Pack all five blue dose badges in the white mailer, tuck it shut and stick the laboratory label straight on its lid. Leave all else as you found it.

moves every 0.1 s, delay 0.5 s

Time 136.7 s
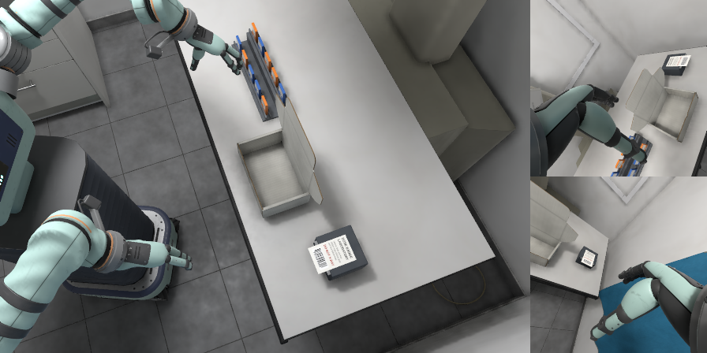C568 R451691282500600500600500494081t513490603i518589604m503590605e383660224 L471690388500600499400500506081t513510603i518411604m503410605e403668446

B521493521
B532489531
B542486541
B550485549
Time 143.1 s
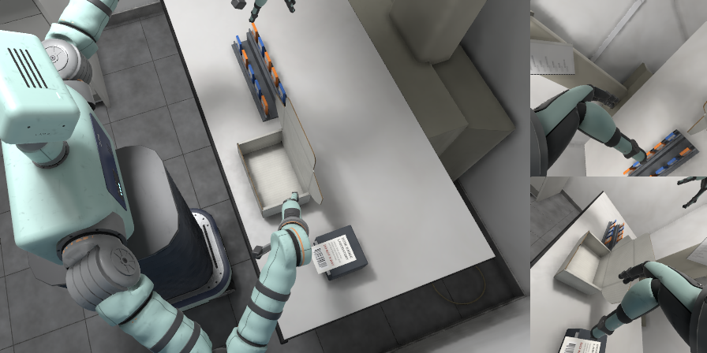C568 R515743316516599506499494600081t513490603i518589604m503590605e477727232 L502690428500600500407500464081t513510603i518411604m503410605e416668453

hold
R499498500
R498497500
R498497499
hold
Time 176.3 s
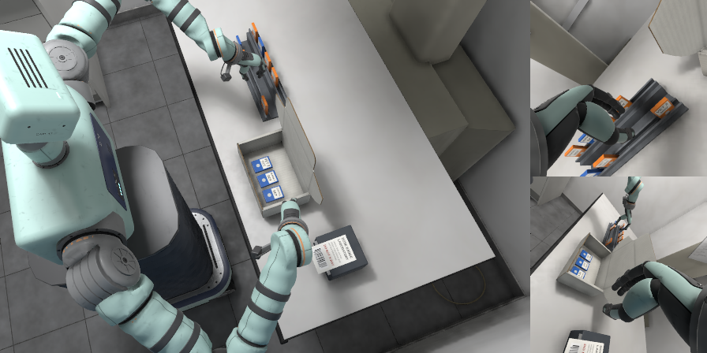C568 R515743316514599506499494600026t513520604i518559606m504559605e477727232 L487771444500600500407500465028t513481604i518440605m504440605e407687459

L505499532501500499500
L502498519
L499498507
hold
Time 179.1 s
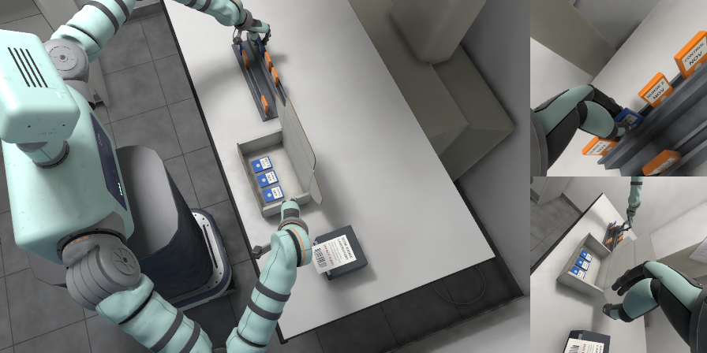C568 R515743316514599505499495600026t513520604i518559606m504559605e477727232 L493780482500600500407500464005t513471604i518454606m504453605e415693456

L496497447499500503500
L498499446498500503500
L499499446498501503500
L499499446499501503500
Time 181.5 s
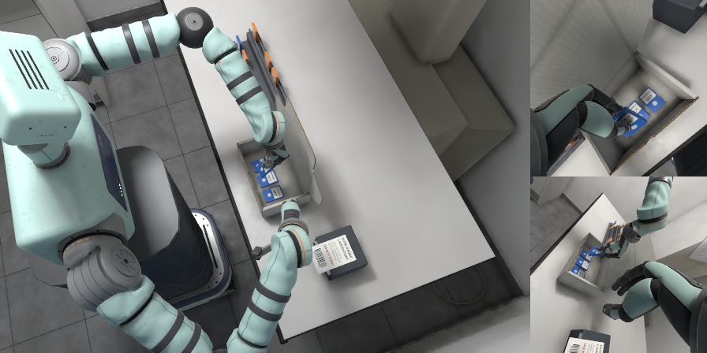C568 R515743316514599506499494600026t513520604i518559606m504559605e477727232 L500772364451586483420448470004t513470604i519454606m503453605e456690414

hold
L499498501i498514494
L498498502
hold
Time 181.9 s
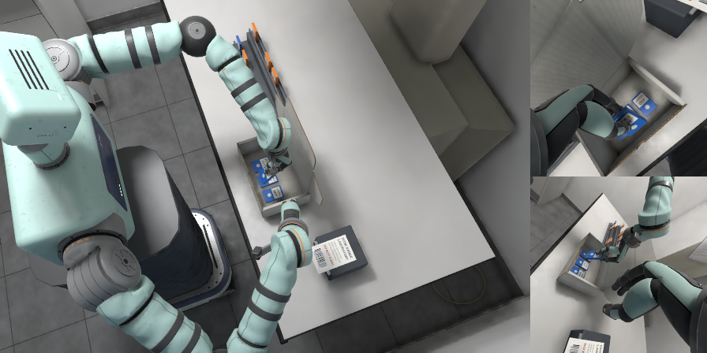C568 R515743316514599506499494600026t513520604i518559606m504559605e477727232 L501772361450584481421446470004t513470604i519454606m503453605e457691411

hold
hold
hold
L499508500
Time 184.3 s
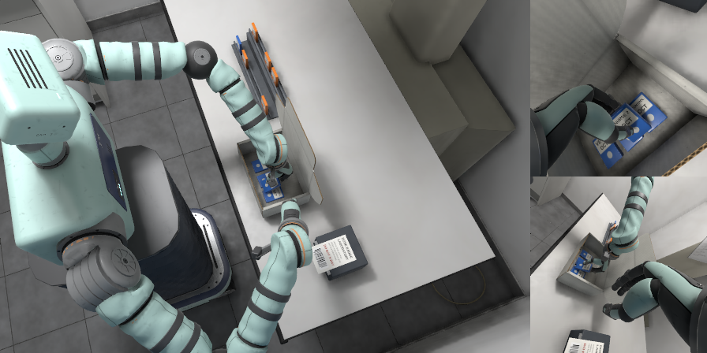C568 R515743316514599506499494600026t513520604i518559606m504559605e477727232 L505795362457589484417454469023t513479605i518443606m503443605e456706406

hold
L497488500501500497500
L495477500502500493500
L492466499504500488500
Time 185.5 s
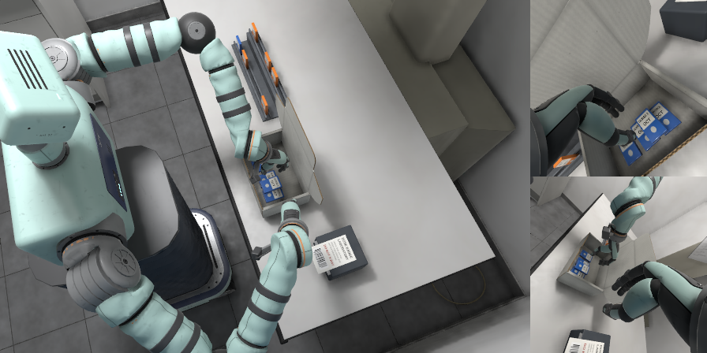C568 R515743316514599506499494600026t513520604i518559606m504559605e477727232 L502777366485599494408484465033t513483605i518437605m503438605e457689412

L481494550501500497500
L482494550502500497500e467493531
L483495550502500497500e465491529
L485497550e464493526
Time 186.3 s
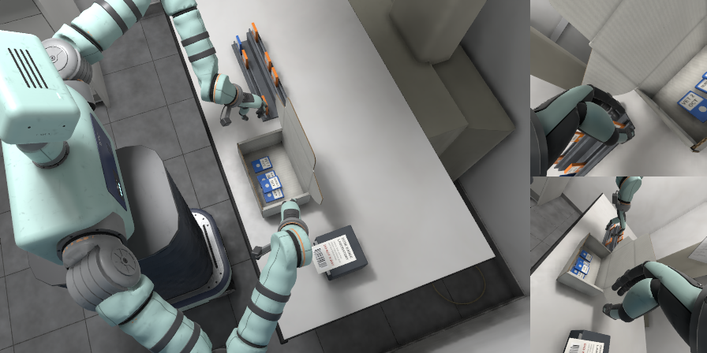C568 R515742316514599506499494600026t513520604i518559606m504559605e477727232 L487770407498600499406498465027t513480604i517441605m503441605e434678444

L491501551e476498509
L492501552e482498506
L492501552e484499505
L491501551e485503505
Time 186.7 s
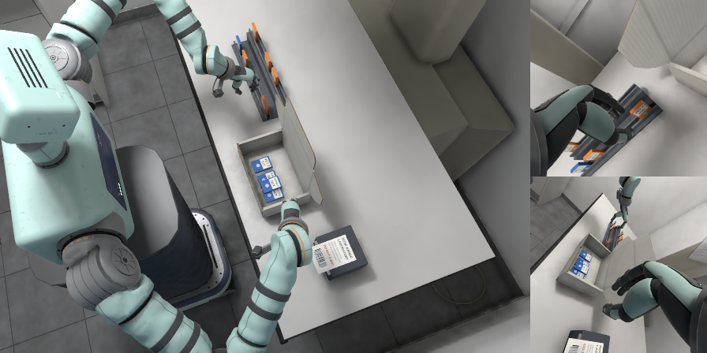C568 R515742316514599506499494600026t513520604i518559606m504559605e477727232 L481770430500600500407500464027t513480604i517441605m503441605e418676454

L491501551e493501502
L491501551500500500500
L492502551
L494508547
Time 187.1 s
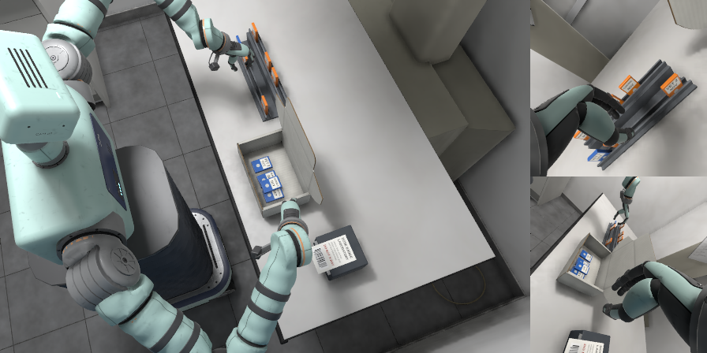C568 R515742316514599506499494600026t513520604i518559606m504559605e477727232 L477772453500600500407500464027t513480604i517441605m503441605e407674457

L497514541
L500519526
L501519511
L501512502
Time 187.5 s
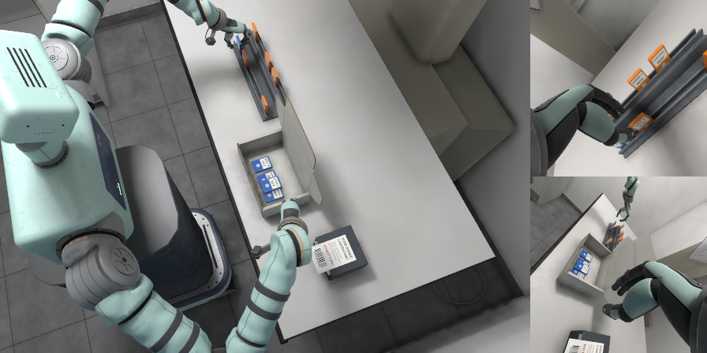C568 R514743316514599506499495600026t513520604i518559606m504559605e477727232 L473773476499600500407499464027t513480604i517441605m503441605e403674458

hold
hold
hold
hold
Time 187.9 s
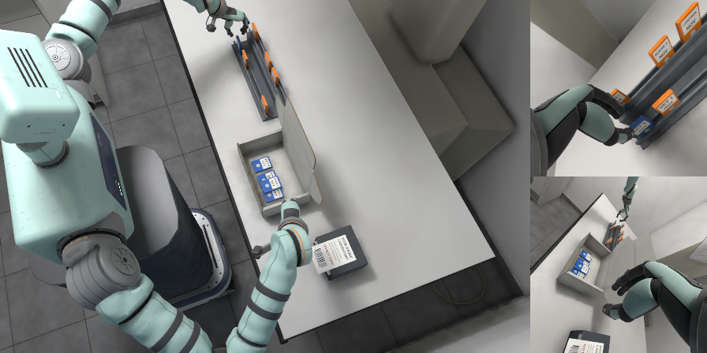C568 R515743316514599505499495600026t513520604i518559606m504559605e477727232 L472780492499600500406499465027t513480604i517441605m503441605e411680457

hold
hold
L500498498
hold
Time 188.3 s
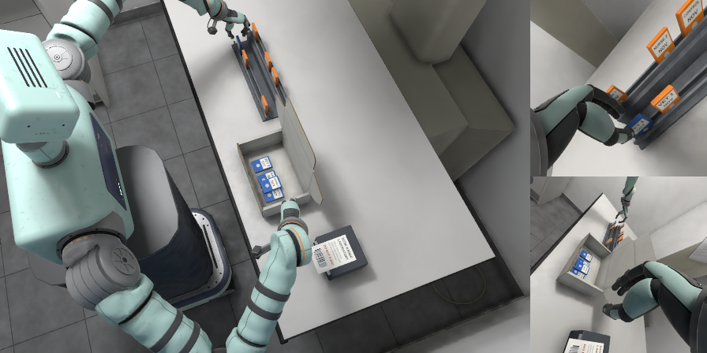C568 R514742316514599505499495600026t513520604i518559606m504559605e477727232 L472782492499600500407499464027t513480604i517441605m503441605e411684457

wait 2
L499504500t500499500i500501500
L499511500t500494499i500504499m500502500
L499515499t500499500i500501500m500501500
L499515499t500494499i500504499m500502499
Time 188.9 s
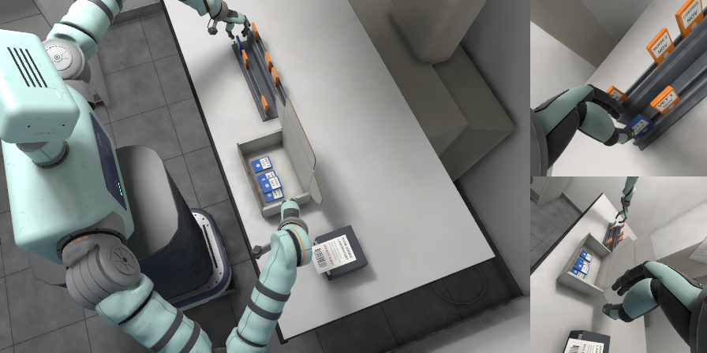C568 R515743316514599505499495600026t513520604i518559606m504559605e477727232 L473782492499600500407499464027t513480604i517441605m503441605e411684457

L498514499t500498501i500503501m500504501
L498511499m500504501
L499505499t500498501i500503501m500504501
Lt500496500i500505500m500506500
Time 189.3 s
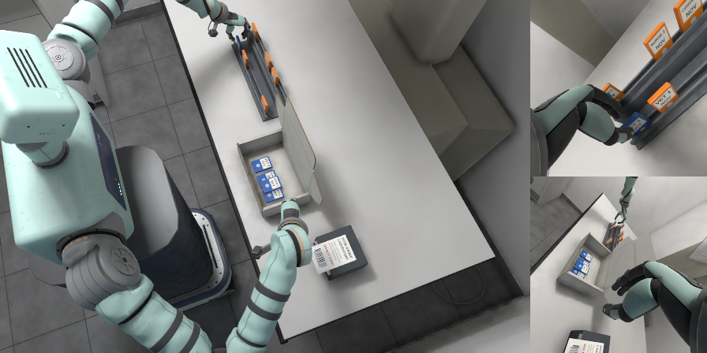C568 R515743316514599505499495600026t513520604i518559606m504559605e477727232 L473786492499600500407499464023t513478604i517443605m503441605e412686457

Lt500495500i500506500m500506500
Lt500495500i500506500m500506500
Lt500495500i500506500m500506500
Lt500497500i500507500m500506500
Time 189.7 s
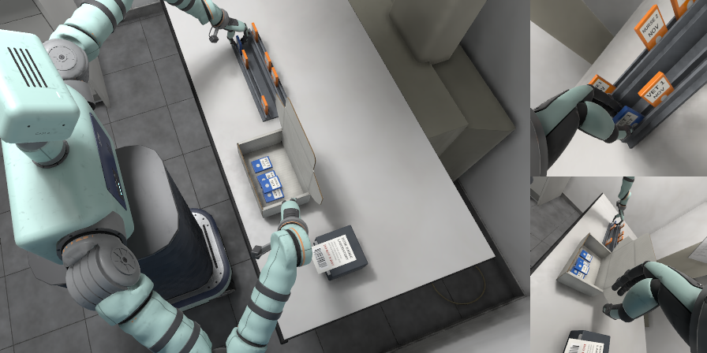C568 R515743316514599505499495600026t513520604i518559606m504559605e477727232 L472792492499600500407499464017t513475604i517446606m503445606e412693457

Lt500495498i500504498m500502498
L499499499t501489495i500507496m500503497
L499498499t502482493i499510495m501505497
L499489499
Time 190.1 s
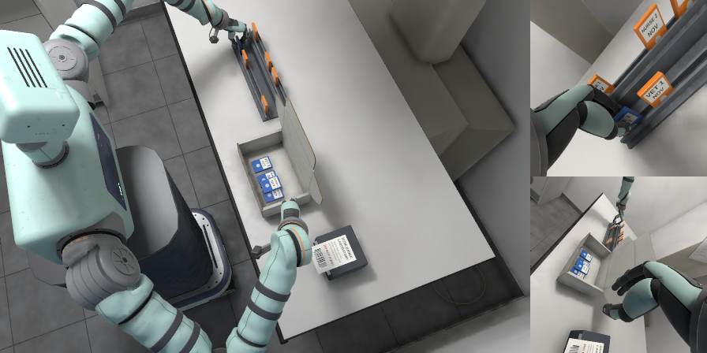C568 R515743316514599505499495600026t513520604i518559606m504559605e477727232 L473792492499600500407500464007t513471605i517451606m503451606e412693457

L497478499m500505498
L488471495m500506497
L480469488
L484473473500500501500
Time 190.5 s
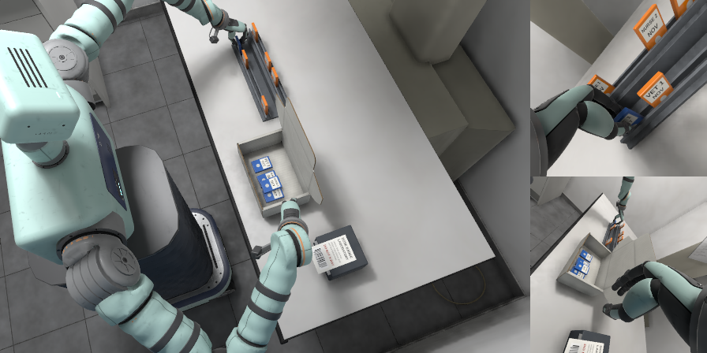C568 R515743316514599505499495600026t513520604i518559606m504559605e477727232 L473792492499600500407499464005t513470604i518453605m503453605e412693457

L493480459499500502500
L503486452499500503500e495486499
L510490448499501503500e506490497
L513492447498501503500e510495497
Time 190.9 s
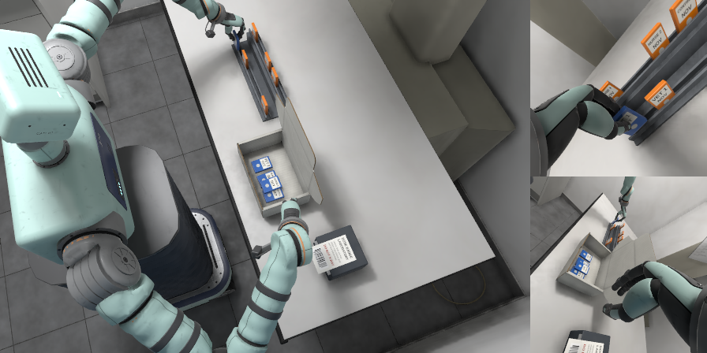C568 R515743316514599505499495600026t513520604i518559606m504559605e477727232 L469783490499600500407500464004t513469604i517453606m503453606e408686458

L513492448498500503500e512499497
L512492448
L512492448499500502500
L512492449498500503500
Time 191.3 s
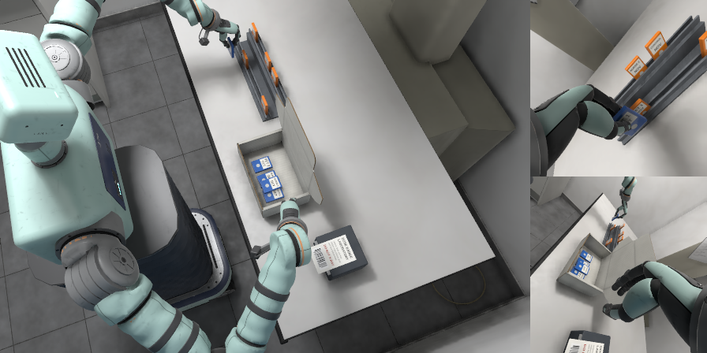C568 R514742316514599505499495600026t513520604i518559606m504559605e477727232 L468775473497600500407497464004t513469604i517453606m504453605e399677460

L512492448498500503500
L512492448499501503500e532497486
L512492449499501503500e534495483
L513494449498500504500e537497479
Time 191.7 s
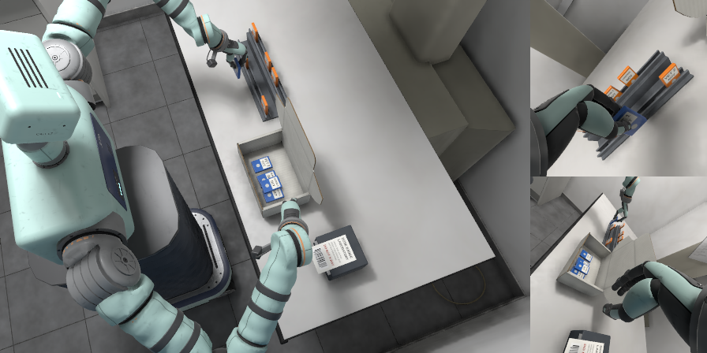C568 R515743316514599505499495600026t513520604i518559606m504559605e477727232 L475773450493600498407493464004t513469604i517453606m504453605e404676459

L513496449497500505500t501485494i500511495e539497474
L514498449496500509500e540498470
L514501449495500512500e540500466
L515502450495500513500
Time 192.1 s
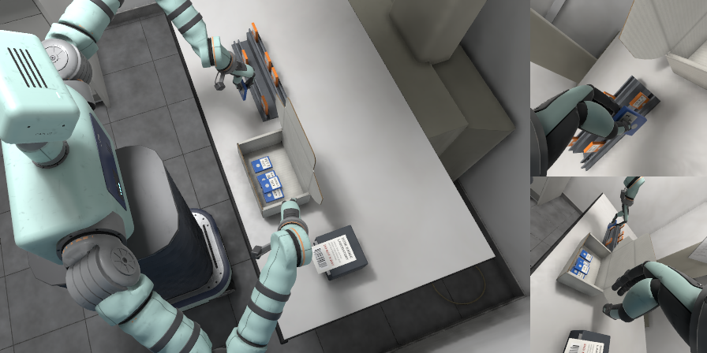C568 R515743316514599505499495600026t513520604i518559606m504559605e477727232 L481770427488599496407488465004t513469604i517453606m504453605e416675454

L515504451495500514500
L515503451495500513500
L513503453495500512500
L509502462495500510500
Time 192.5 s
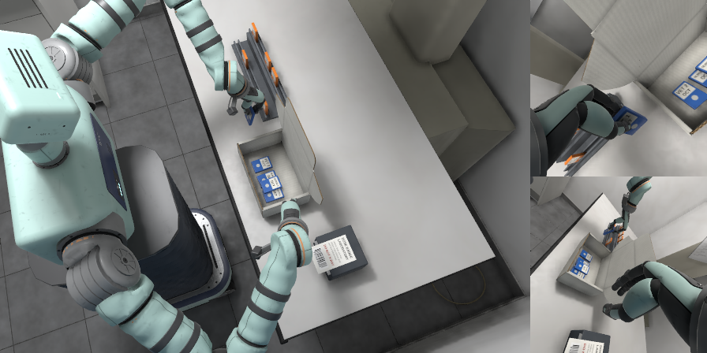C568 R515742316514599505499495600026t513520604i518559606m504559605e477727232 L487769405477597492409476465004t513469604i518453605m504453605e433674443

L506501474496500507500
L502500487
hold
hold
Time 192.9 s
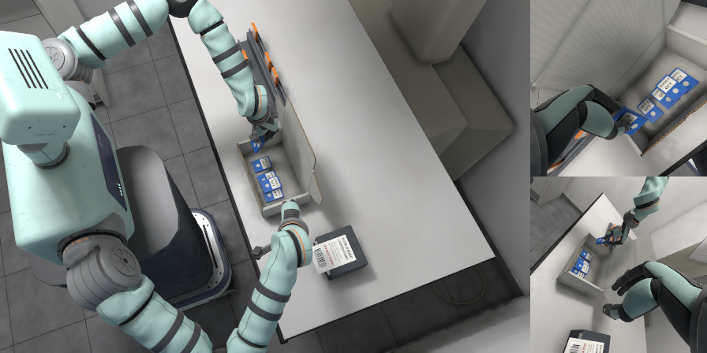C568 R515743316514599506499495600026t513520604i518559606m504559605e477727232 L494771383458589485416455468004t513469604i518453605m504453605e449676427

L499498502500500500500
L499498501
hold
hold
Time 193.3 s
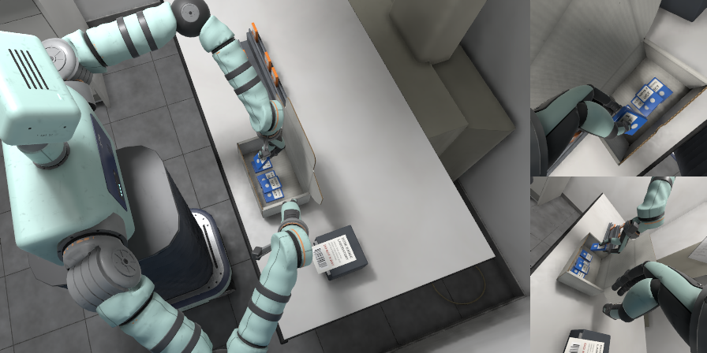C568 R515743316514599506499494600026t513520604i518559606m504559605e477727232 L497772373450585481421447470004t513469604i518453605m504453605e454682418

hold
L498499502
L498499503
hold
hold
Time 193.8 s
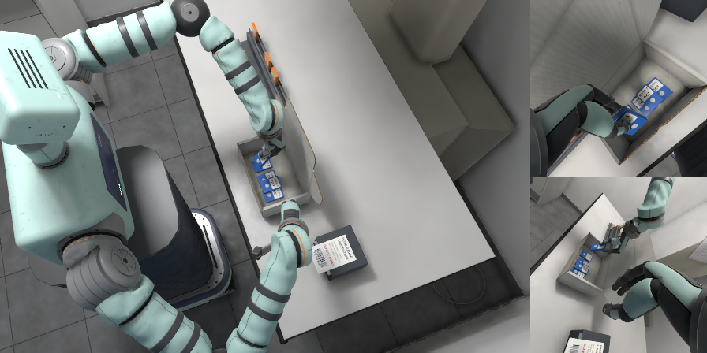C568 R515743316514599506499494600026t513520604i518559606m504559605e477727232 L497772373450585481421447470004t513469604i518453605m504453605e454682418

hold
L498507500
L498518500
L498528501
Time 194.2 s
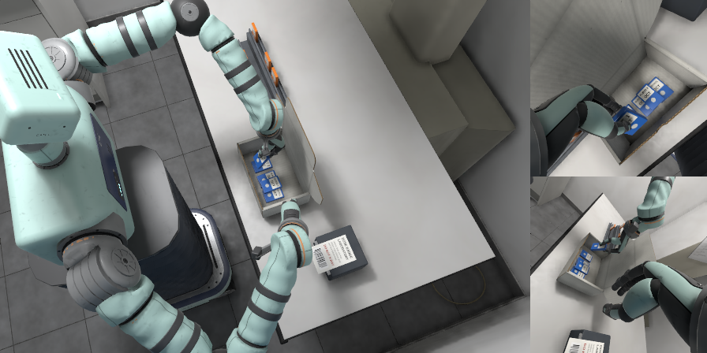C568 R515743316514599506499494600026t513520604i518559606m504559605e477727232 L497772373450585481421447470004t513469604i518453605m504453605e454682418

L498535501
L498530500
L498522500
L498515500
L498510500t501489496i499508497m500505498
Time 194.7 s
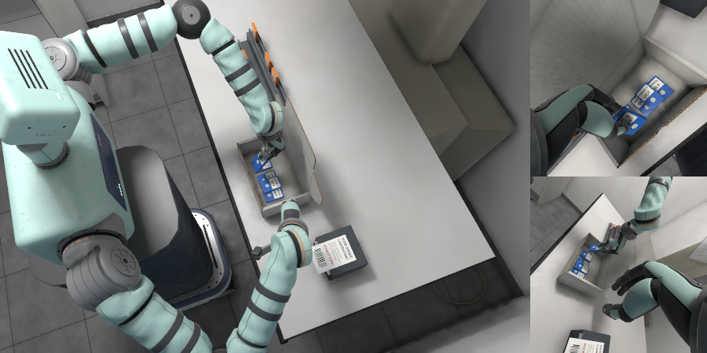C568 R515743316514599506499494600026t513520604i518559606m504559605e477727232 L497776373450585481421447470004t513469604i518453605m504453605e455685417

L499504501t500496499i500503499m500502499
L500501502500500499500t500501500i500499500m500499500
L501500502501500498500t500501500i500499500m500498500
L503501502501500497500t500501500i500498500m500498500
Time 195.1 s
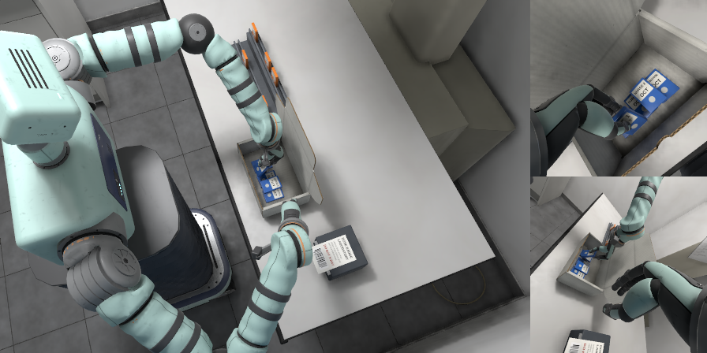C568 R515743316514599506499494600026t513520604i518559606m504559605e477727232 L497789373450584481421446470004t513469604i518453605m504453605e455695415

L504502502501500496500t500502500i500498500m500497500
L504503502501500495500t500506500i500493500m500493500
L505503502502500495500t500511500i500489500m500489500
L505503502502500495500t500514500i500485500m500486500
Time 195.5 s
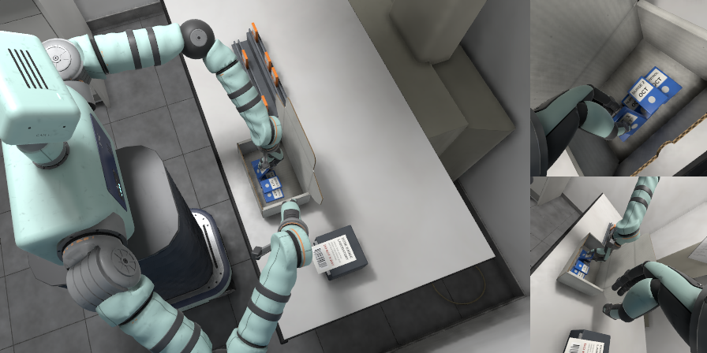C568 R515743316514599506499494600026t513520604i518559606m504559605e477727232 L497792373450585482421447470006t513471604i518452605m503452606e455697414

L505502503502500495500
L504502503501500496500
L502501502
hold
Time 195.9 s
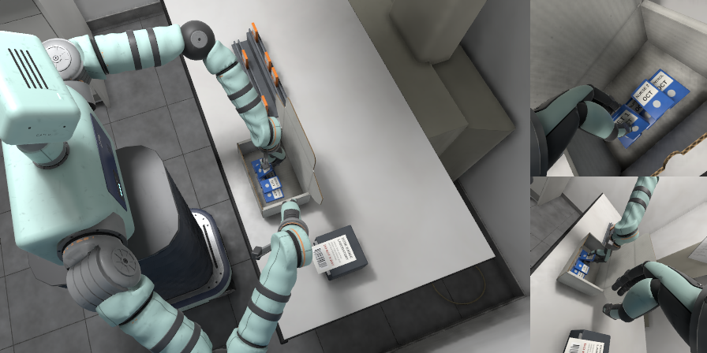C568 R515743316514599506499494600026t513520604i518559606m504559605e477727232 L499794374455588483418452469012t513473604i518449605m503448606e455698414

hold
hold
L497489500502500496500e502486499
L495478499503500492500
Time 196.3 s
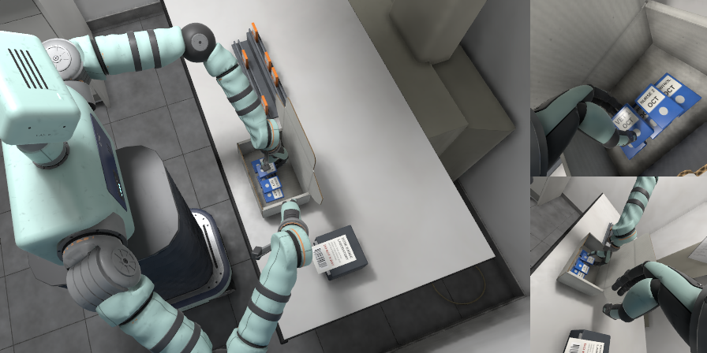C568 R515743316514599506499494600026t513520604i518559606m504559605e477727232 L502796375461591486415458468039t513486604i518435605m503435606e456699413

L493466498504500488500
L491457498505500485500t500497500i499503500m500504500
L492453498505500485500t500494500i499505500m500506500
R498500502t500498500i500502500m500502500 L494451497505499486500i500505500
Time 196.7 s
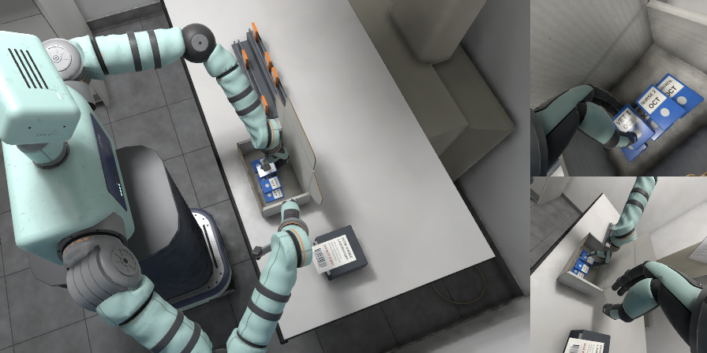C568 R515743316514599506499494600026t513520604i518559606m504559605e477727232 L502796375461591486415458468040t513487604i518434605m503434606e456699413

R497507506499497501500 L497449496505499488500t500495500i500505500m500504500
R495517512498493502500 L500449495504500490500i500502499m500502499e493462495
R492528520498490503500 L501449496504500491500t500492499i500506499m500504499
R490536526497487505500 L501448496504500491500t500499500i500501500m500501500
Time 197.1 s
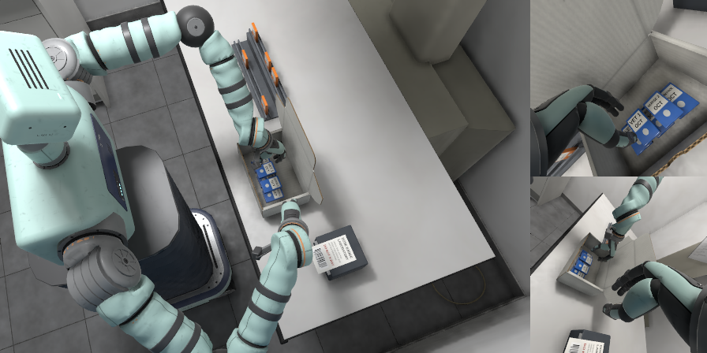C568 R515743316514599506499494600026t513520604i518559606m504559605e477727232 L500783375478597492409476466039t513487604i518434605m503435606e456684414

R489540528497485505500 L501448496504500490500t500495499i500505500m500502500
R489541529497485505500e502521534 L502449496504500490500t500503500i500498500m500499500
R489540528497488504500 L507450495503500491500m500499500
R489538526498491503500 L514455495503500492500i500497500
